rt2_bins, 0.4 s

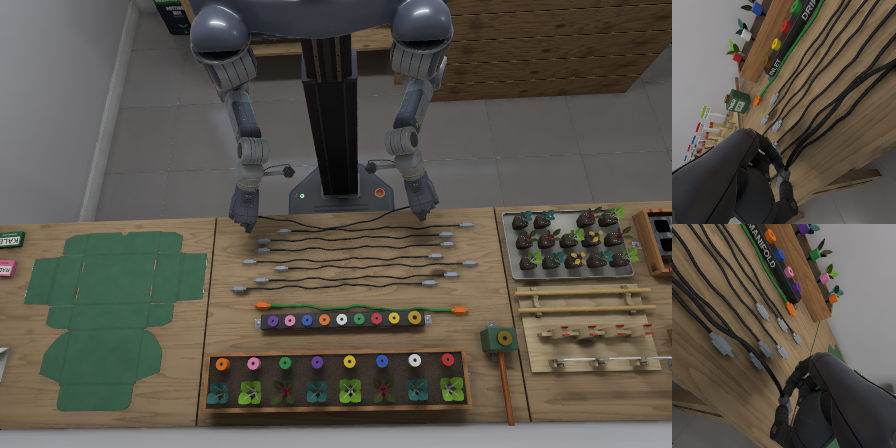R 305 -254 58, -6 -37 -93, 100 0 -6, 3, tips 18 34 106, 19 59 108, 6 45 63, -10 43 56, -22 42 51. L 284 257 56, -12 37 -92, -99 -11 8, 3, tips 18 -34 106, 18 -59 108, 6 -45 62, -10 -43 56, -22 -42 51. Base. Camera 761 57 1143, -37 -4 -93, 2 100 -5

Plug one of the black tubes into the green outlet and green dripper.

0 130 129 129 132 128 124 255 128 128 128 128 128 128 128 128 128 128 128 128 128 128 128 130 126 129 124 126 130 255 128 128 128 128 128 128 128 128 128 128 128 128 128 128 128 128 128 128
